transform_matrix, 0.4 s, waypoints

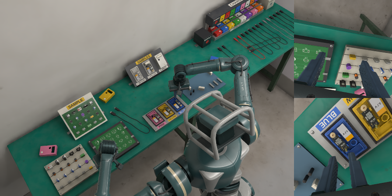R 457 -177 86, 0 0 -100, 47 88 0, 20. L 344 392 133, 22 13 -97, -1 99 14, 60. Base. Camera -282 543 1474, 49 -33 -81, -60 -80 -3
right matrix: -0.883 0.469 0.000 0.457 0.469 0.883 0.005 -0.177 0.002 0.004 -1.000 0.086; gripper: 0.020
left matrix: -0.976 -0.007 0.217 0.344 0.022 0.991 0.134 0.392 -0.216 0.136 -0.967 0.133; gripper: 0.060
base: 0.000 0.000 0.000

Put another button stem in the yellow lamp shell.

right matrix: -0.736 0.677 -0.001 0.455 0.677 0.736 0.003 -0.269 0.003 0.002 -1.000 0.064
left matrix: -0.976 -0.007 0.217 0.344 0.022 0.991 0.135 0.392 -0.216 0.137 -0.967 0.133
